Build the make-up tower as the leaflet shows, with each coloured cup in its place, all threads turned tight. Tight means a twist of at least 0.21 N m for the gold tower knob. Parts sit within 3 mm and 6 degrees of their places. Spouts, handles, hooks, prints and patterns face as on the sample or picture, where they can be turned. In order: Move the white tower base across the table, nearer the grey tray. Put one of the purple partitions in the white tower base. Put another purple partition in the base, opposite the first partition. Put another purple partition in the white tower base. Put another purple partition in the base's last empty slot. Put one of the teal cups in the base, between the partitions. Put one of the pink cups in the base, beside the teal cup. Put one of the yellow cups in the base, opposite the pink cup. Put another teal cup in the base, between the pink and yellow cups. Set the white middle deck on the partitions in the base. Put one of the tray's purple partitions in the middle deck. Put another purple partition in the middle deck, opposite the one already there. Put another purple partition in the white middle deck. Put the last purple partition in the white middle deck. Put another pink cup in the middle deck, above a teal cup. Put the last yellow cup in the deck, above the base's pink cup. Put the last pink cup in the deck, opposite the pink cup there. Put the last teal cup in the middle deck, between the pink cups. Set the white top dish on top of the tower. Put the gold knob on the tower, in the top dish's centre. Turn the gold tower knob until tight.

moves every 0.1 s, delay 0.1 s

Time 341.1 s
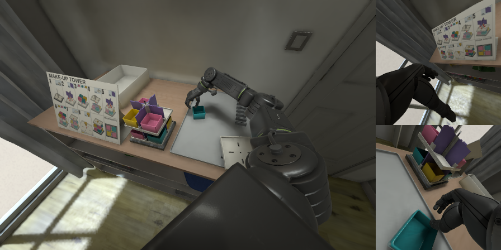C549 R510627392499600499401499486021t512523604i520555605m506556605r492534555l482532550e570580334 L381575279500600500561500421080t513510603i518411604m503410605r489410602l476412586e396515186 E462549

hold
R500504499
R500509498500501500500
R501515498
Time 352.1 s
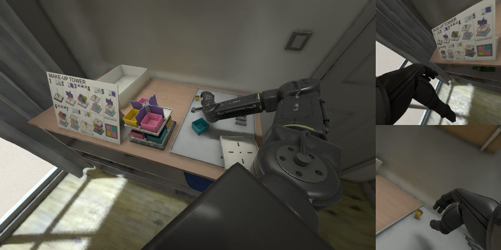C549 R524621396486578561509440580023t511521604i521557606m505557606r492534555l482533550e591563325 L381575279500600500561500421080t513510603i518411604m503410605r489410602l476412586e395515186 E462549

R504507470487480493500t500501501
R502507469487481492500t501502501i499499500
R501506465487481491500
R500506459487482491500t501501500
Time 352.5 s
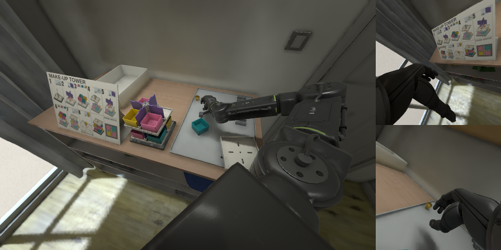C549 R525624387481587545487452587021t512522605i520556606m505556606r492534555l482533550e598561317 L381575279500600500561500421080t513510603i518411604m503410605r489410602l476412586e395515186 E462549

R499505452488481490500
R499506447489482490500
R499505447490483491500
R499504453492485493500
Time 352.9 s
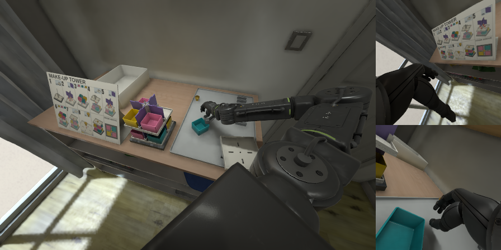C549 R525626371484594529464467587020t513523604i520556606m505556606r492534555l482533550e604560310 L381575279500600500561500421080t513510603i518411604m503410605r489410602l476412586e395515186 E462549

R499503462494488494500
R500501471496491496500
R500500480498494497500
R500499488499496499500
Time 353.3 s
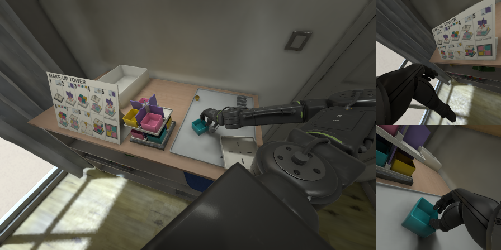C549 R525627359486597521451475584020t513523604i520556606m505556606r492534555l482533550e607558306 L381575280500600500561500421080t513510603i518411604m503410605r489410602l476412586e395515187 E462549

hold
hold
hold
hold
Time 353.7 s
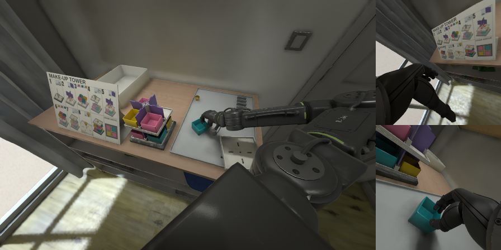C549 R525627357486597520449475582020t513523604i520556606m505556606r492534555l482533550e607558306 L381575280500600500561500421080t513510603i518411604m503410605r489410602l476412586e395515187 E462549

R501506499
R500512498
R500517498500501499500
R500519498
R500518498
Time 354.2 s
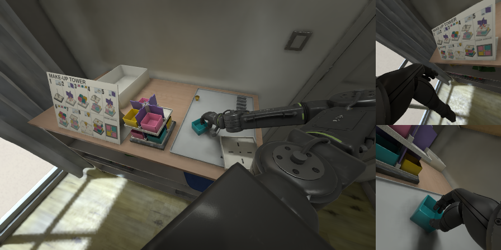C549 R525631357487597520449476583020t513523604i520556606m505556606r492534555l482533550e606559308 L381575280500600500561500421080t513510603i518411604m503410605r489410602l476412586e395515187 E462549

R500516498
R500511498
hold
hold
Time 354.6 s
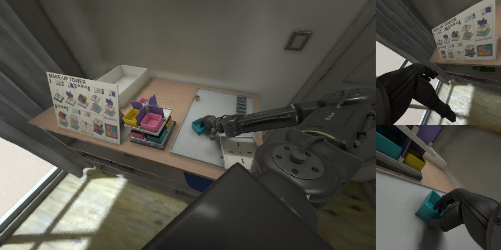C549 R525636357487597520450476583020t513523604i520556606m505556606r492534555l482533550e604560310 L381575279500600500561500421080t513510603i518411604m503410605r489410602l476412586e395515186 E462549

hold
hold
Rt500505500i500493500m501494500
hold
Ri500493499m500494499
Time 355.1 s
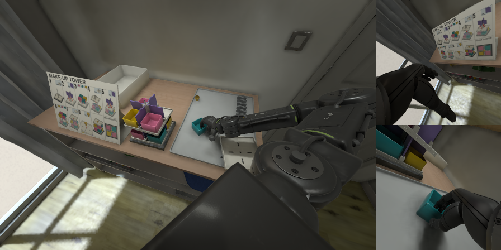C549 R525636357487597520450476583013t513526605i520551606m506552606r492534555l482533550e604560310 L381575279500600500561500421080t513510603i518411604m503410605r489410602l476412586e395515186 E462549

Rt500505500i500493499m500493499
Rt500504500i500494500m500494500
Rt500504500m500495500
Rt500505500i500496500m500495500
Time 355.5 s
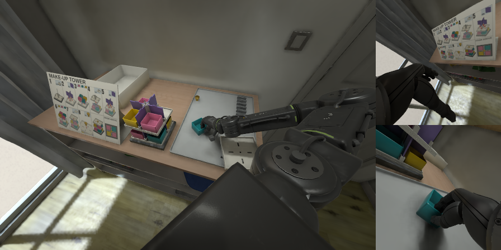C549 R525636357487597520450476583002t513531605i520545606m506546606r492534555l482533550e604560310 L381575279500600500561500421080t513510603i518411604m503410605r489410602l476412586e395515187 E462549

Rt500502500m500498500
Rt502518492i498490495m499491495r500500499l500500499
Rt505533480i495482490m498484489r500500497l500500498
Rt507543468i493477486m497479484
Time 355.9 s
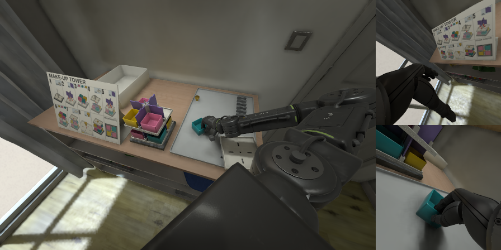C549 R525636357487597520450476583000t513533604i520542605m505544605r492534554l482533549e604560310 L381575280500600500561500421080t513510603i518411604m503410605r489410602l476412586e395515187 E462549

Rt507541470l501500498
Ri493477486m498479484r500500498l501501498
Ri493476486r500500498
Rr500500498l500500498
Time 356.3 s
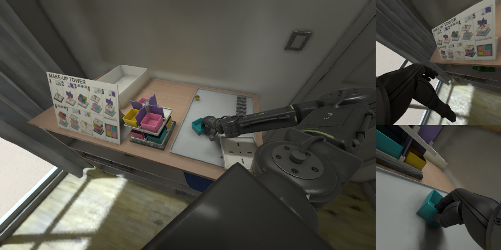C549 R525636357487597520450476583000t512534603i520543605m505544605r492534552l483534547e604560310 L381575279500600500561500421080t513510603i518411604m503410605r489410602l476412586e395515187 E462549

hold
Rr500500498l500500498
hold
hold
Rr500501498l500501499
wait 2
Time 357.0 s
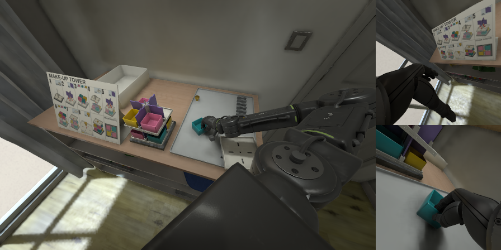C549 R525636357487597520450476583000t512534603i520543606m505543605r492535548l482535544e604560310 L381575279500600500561500421080t513510603i518411604m503410605r489410602l476412586e395515186 E462549

Rt507535476i494478488m498481487r499501499l500501499
Rt506532480i494480489m499483488
Rt505530483i495482490m499484490
Rt505528485i495483491m499485491r500501499
Rt504527486i495484492m499486492
Rt504526486
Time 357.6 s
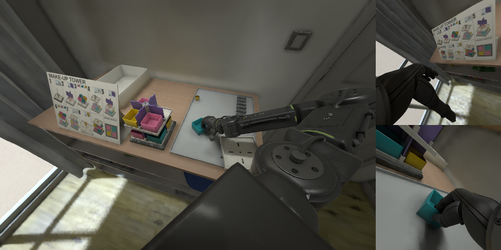C549 R525636357487597520450476583000t513533604i520542605m505543605r491536547l482535543e604560310 L381575279500600500561500421080t513510603i518411604m503410605r489410602l476412586e395515186 E462549

Rt504526487i495485493m499487492
Rt504525488
hold
hold
